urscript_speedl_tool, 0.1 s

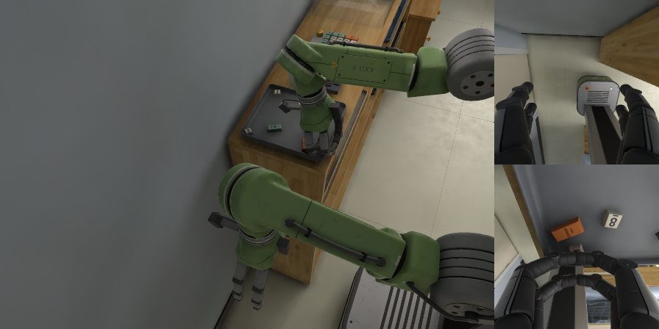R 126 731 543, 27 95 -14, 43 0 90, 0, tips 18 -6 129, 18 5 129, -18 5 130, -18 -6 130. L -32 686 248, 0 100 0, 43 0 90, 126, tips 18 74 147, 18 -74 147, -18 -74 147, -18 74 147. Base. Camera 749, -8 82 56, 100 9 0

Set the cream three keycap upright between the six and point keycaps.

speedl(in_tool([0.026, 0.036, -0.008, 0.00, 0.00, 0.00]), a=5) # right
rq_move(255) # right
set_thumb([0.000, 0.000, 0.000]) # right
set_index([0.000, 0.000, 0.000]) # right
set_middle([0.000, 0.000, 0.000]) # right
set_ring([0.000, 0.000, 0.000]) # right
speedl(in_tool([0.000, 0.000, 0.000, 0.00, 0.00, 0.00]), a=5) # left
rq_move(0) # left
set_thumb([0.000, 0.000, 0.000]) # left
set_index([0.000, 0.000, 0.000]) # left
set_middle([0.000, 0.000, 0.000]) # left
set_ring([0.000, 0.000, 0.000]) # left
set_base([0.000, 0.000, 0.00])
